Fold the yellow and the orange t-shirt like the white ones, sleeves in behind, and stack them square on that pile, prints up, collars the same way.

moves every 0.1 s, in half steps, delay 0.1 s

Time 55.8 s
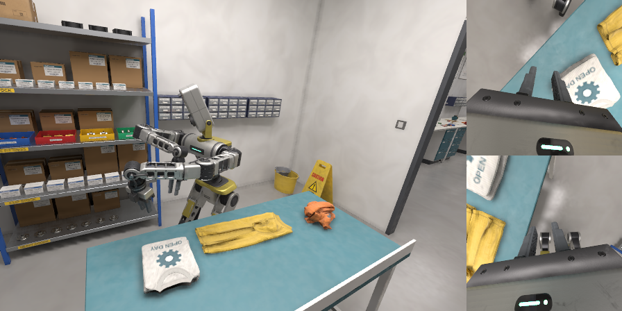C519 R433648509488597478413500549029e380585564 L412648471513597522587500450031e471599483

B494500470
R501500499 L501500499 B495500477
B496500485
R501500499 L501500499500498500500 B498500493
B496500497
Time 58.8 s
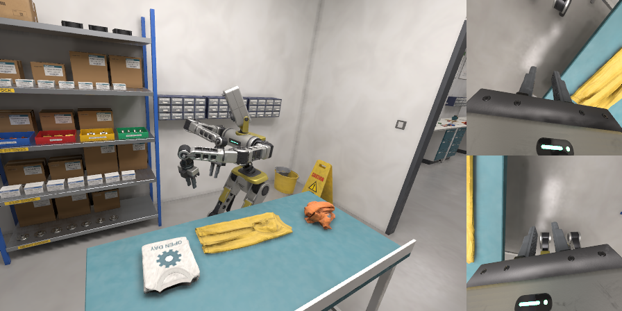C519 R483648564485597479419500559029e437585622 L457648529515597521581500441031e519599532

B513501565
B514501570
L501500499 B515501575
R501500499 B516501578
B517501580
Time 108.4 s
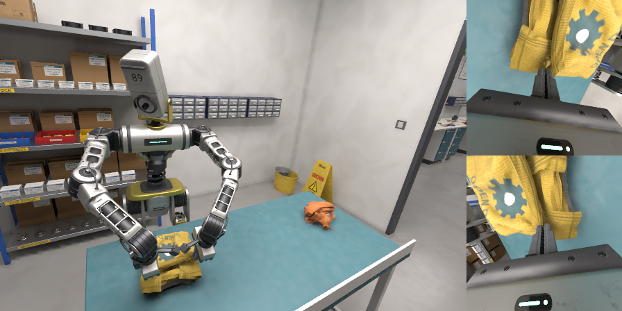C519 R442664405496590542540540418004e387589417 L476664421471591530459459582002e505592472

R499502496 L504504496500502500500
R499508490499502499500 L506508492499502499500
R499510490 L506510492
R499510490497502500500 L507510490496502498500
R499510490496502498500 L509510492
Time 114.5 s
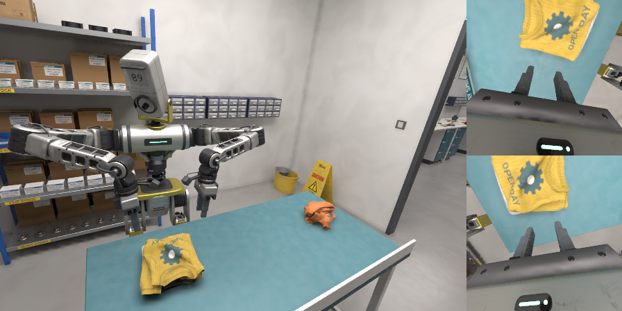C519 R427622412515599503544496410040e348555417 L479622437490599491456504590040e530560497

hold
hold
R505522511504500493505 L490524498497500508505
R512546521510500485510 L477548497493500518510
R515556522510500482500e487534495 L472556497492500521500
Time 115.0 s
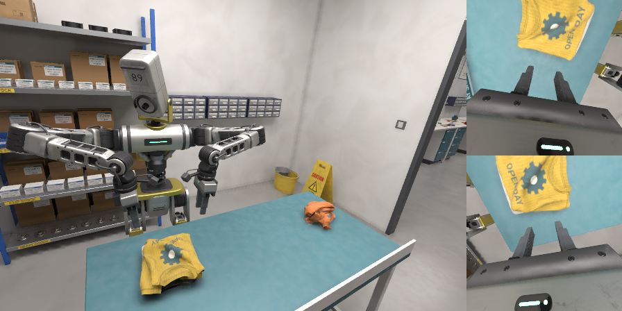C519 R428625414518598505544497410050e347559416 L477625437485598490456503590050e531564498

R516556523510500482505e489530497 L472554497491502520505
R515554524510500482500 L473554498493502518500e508532509
R515554524510500482505 L473556498493500518505
R515554524510500482500 L473554498491500520500
R514554523510500482505 L473554498491502520505
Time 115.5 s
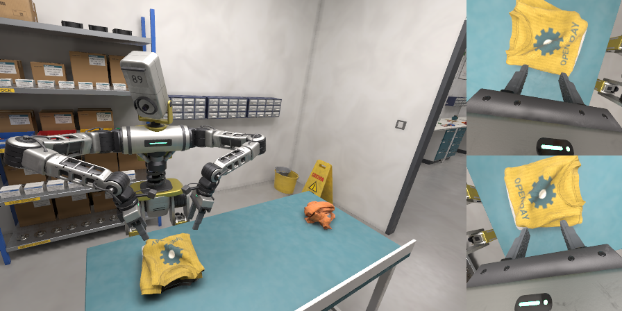C519 R432640421534593515543499410060e344570415 L469640436468593483456501590060e533575499

R515554524510500482500e493538498 L473554498491502520500
R516554523509502483505 L473554498494500520505
R514556523509502483500 L473554498494500520500
R512554521509500483500 L475554497493500518500
R508542514506500489500 L484544498494500511500
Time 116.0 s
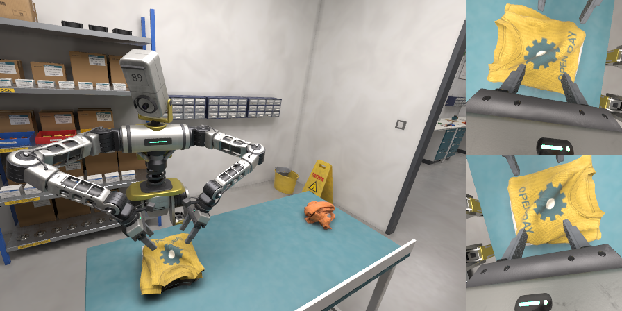C519 R436656427549584523543500409070e343582416 L461656435451584477457500590070e532587500

R503534506 L494534500
R500530500 L500530500
R500530500 L500530500
R500532500 L500530500
R499530499e510510499 L501530501
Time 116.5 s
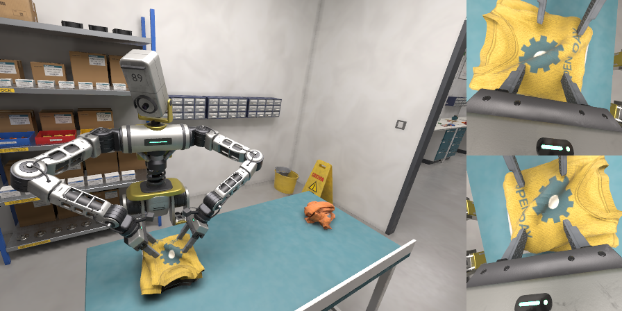C519 R437664429552582525542500409070e344586416 L460664435448582475457500590070e531592500

R499530499 L503530500
R500528500 L500528500
R500518500 L500518500
hold
hold
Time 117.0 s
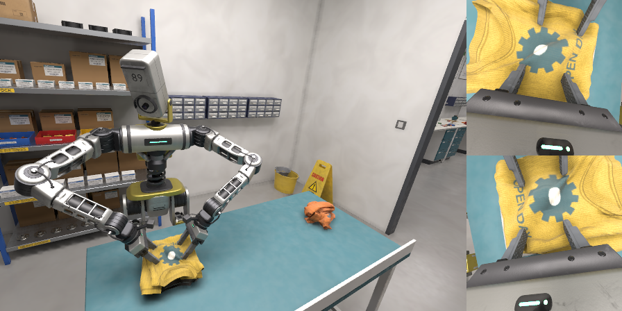C519 R437671429552582525543500409071e346590416 L460671435448582475457500590070e530595500

hold
hold
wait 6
R499490499 L501490501
R497474497 L503476503
R497464497 L504466502e508476503
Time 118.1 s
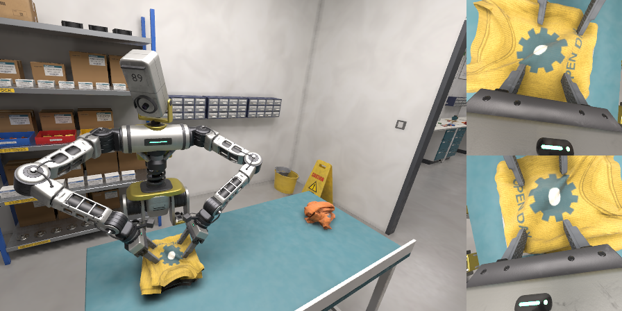C519 R437669428552582525542501409070e346589416 L460669435448582475457500590070e530595500

R496462498 L504460502
R496460498 L503462503
R496460498499500501503 L503462503501500499503
R487452495497500508500e493458498 L513452507503500492500
R476442492494500517504 L518440516507500485506
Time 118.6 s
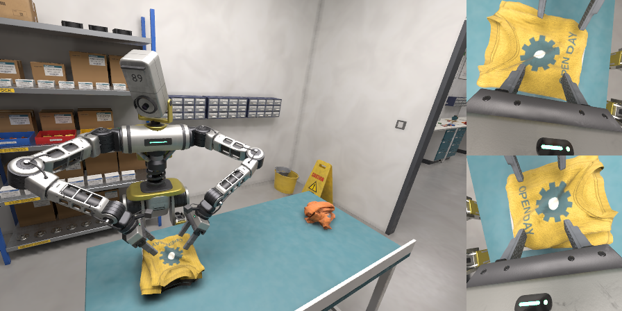C519 R435657428550584523542500409073e342581416 L462657437450584476457500590073e533587502

R472436491491500520500 L521436522510500479500
R471436489490500521503 L521436522510502479504
R471436489490500521500e498474504 L521436519510502479500e501446499
R472438491490500521503e498452504 L522436520510500479503e496446498
R470438492491500520500e504440507 L521438522510500479500e497450497
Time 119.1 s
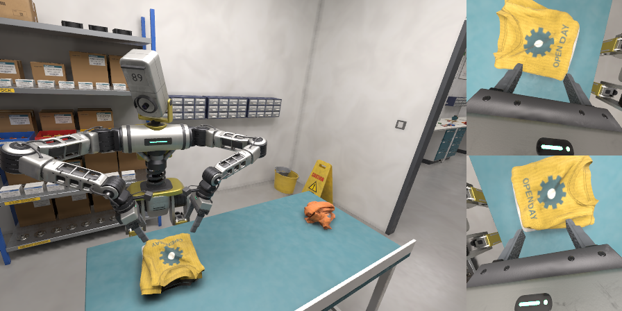C519 R427639425532593515542500409083e340568417 L468639442468593485457500590083e534573502

R472436491492498521504e504448507 L521438522510500479503e496454498
R472436491491498522500 L519436520510500479500e494452500
R471438489490500521503 L521436519510500479504e492456497
R472436491490500521500 L521436519512500480500e490454498
R475440491491500520500 L518442519510500482500
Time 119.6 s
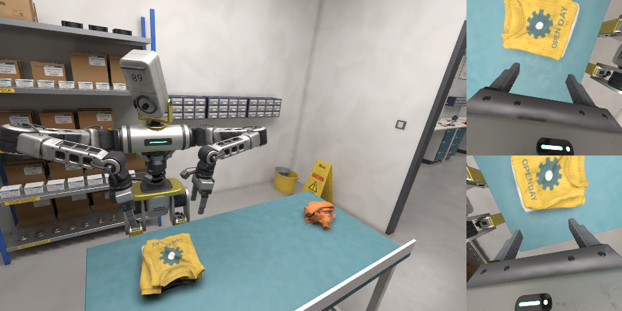C519 R419621422513599506543500410090e341555419 L474621448487599494457500590090e532560502

R485464495495500513500 L512466513506500489500
L506488503
L501500499
hold
hold
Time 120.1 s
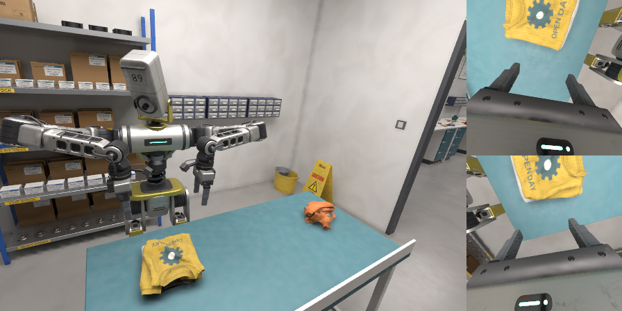C519 R417617422508600504543500410090e341552420 L476617449492600496457500590090e531557502

hold
B496500503
B484500512
B469499524
B455499534
B448498539
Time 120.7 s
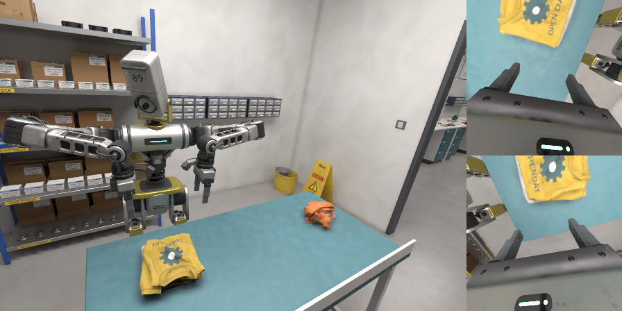C519 R418617427507600505546501411090e342552424 L475617457492600496454499589090e529557512

L500498503 B449498539
L500500500 B455499534
B467499525
B483499514
L500502494 B497500506
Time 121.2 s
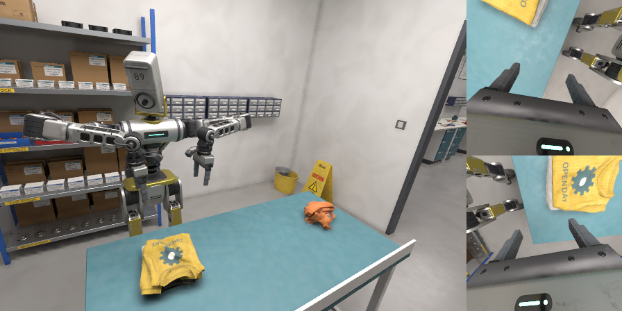C519 R418616453507600505557500418090e344552438 L471616490493600495443500582090e517557551

B502500506
B502500513
B500500521
L500498503 B499500528
B499500535
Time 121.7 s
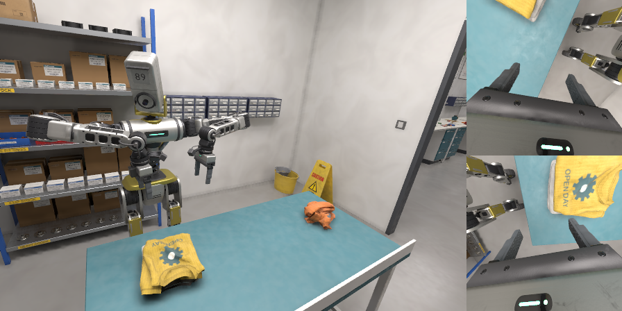C519 R423617454507600506562500421090e351552435 L474617494493600495438500579090e516557559

R501500499 B500500541
L501500501 B500500547
B500500552
B500500558
R501500501 B500500563
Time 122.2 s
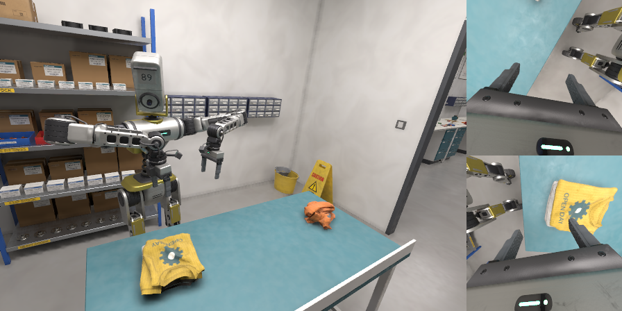C519 R437617459506600507573500432090e367552430 L481617507494600494427500568090e514557577

B500500567
B500500571
B500500575
B500500577
B500500579
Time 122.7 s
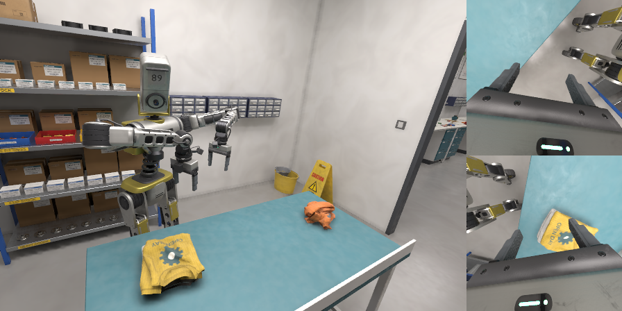C519 R462617476504600508590500456090e407552428 L490617534496600492410500544090e499557613

B500500581
B500500583
L500500503 B500500583
B500500583
L500500500 B500500582
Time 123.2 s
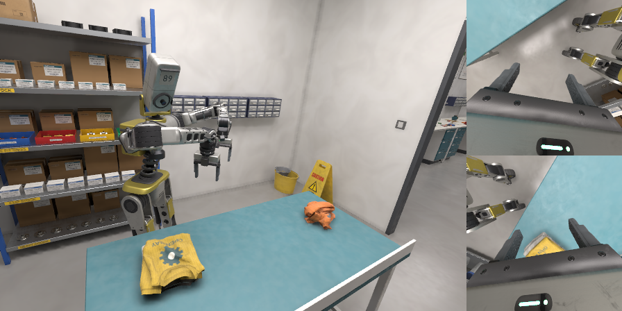C519 R481617501501600509599500486090e444552438 L490617565499600491401500514090e473557643

B500500581
B500500579
B500500577
B500500574
B500500570
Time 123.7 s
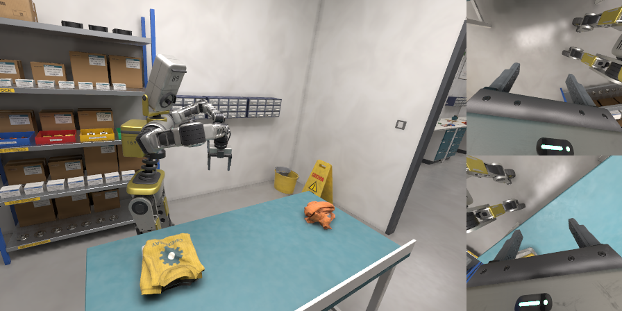C519 R492617529498600508599500516090e475552458 L481617593501600491401500483090e442557662

B500500566
B500500562
B500500557
B500500551
B500500545
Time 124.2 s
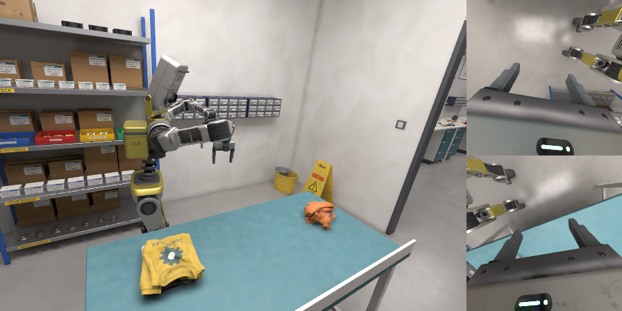C519 R494617551496600508593500538090e491552475 L469617611503600491407500462090e419557669

L500500497 B500500539
R500500497 B500500533
B500500526
B500500519
B500500513
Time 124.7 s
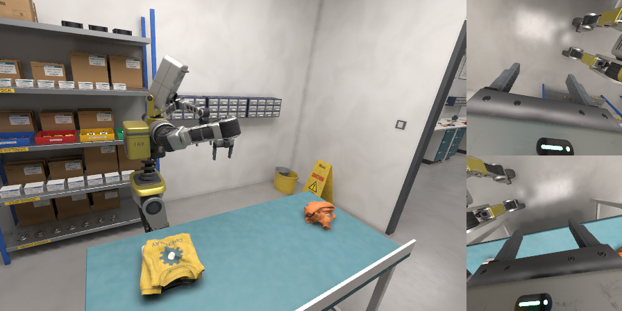C519 R493617565495600507586500550090e501552489 L460617621504600492414500449090e402557672

L503500500
B503500501
B508500500
B514500500
L501502501 B521500500
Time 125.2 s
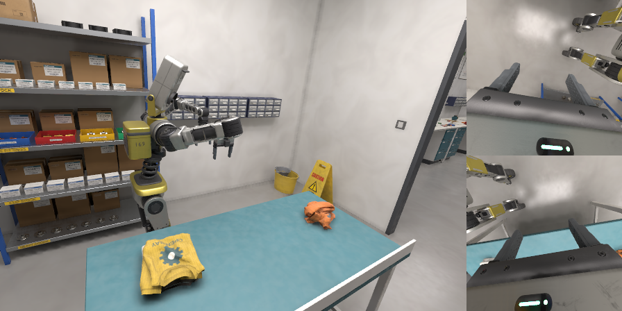C519 R493617568495600507585500552090e504552493 L459616623505600492415500447090e401557672

B527500500
B533500500
B539500500
B544500500
B549500500
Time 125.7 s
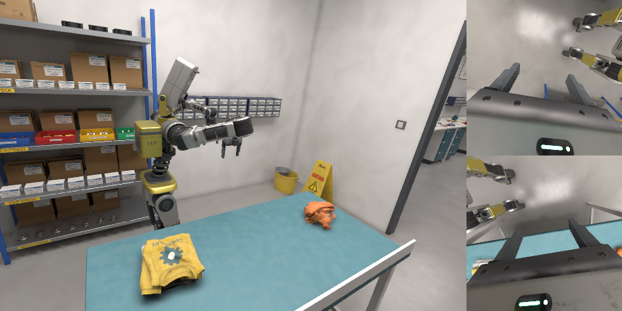C519 R509617577495600507585500552090e521552503 L475617632505600492415500447090e419557683

B553500500
B557500500
B561500500
B565500500
B567500500
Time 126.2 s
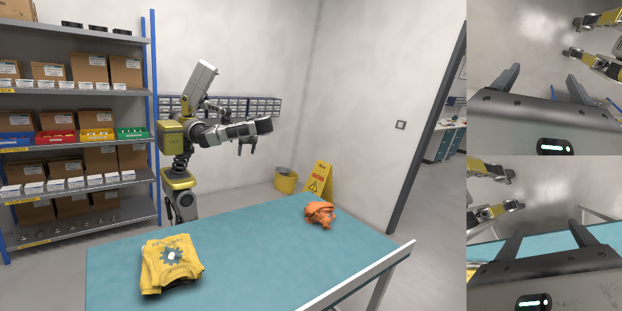C519 R536617593495600507585500552090e549552520 L502617648505600492415500447090e447557700

B569500500
B571500500
B572500500
B572500500
B571500500
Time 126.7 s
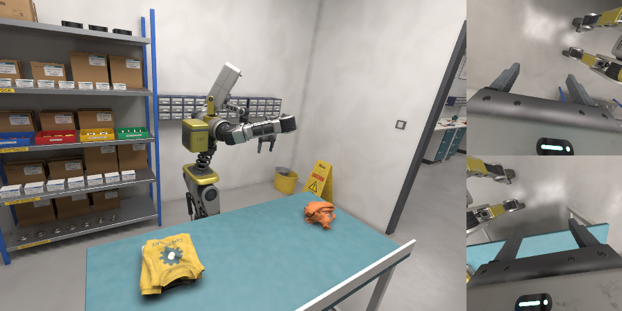C519 R566617611495600507585500552090e576552536 L532617666505600492415500447090e474557716

B570500500
B569500500
B568500500
B566500500
B562500500
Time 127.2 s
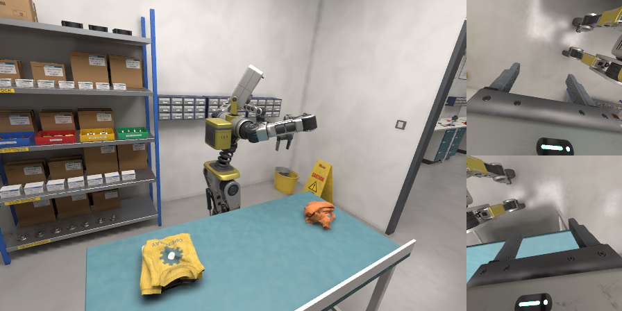C519 R599617631495600507585500552090e609552556 L565617686505600492415500447090e507557736

B558500500
B554500500
B550500500
B545500500
B540500500
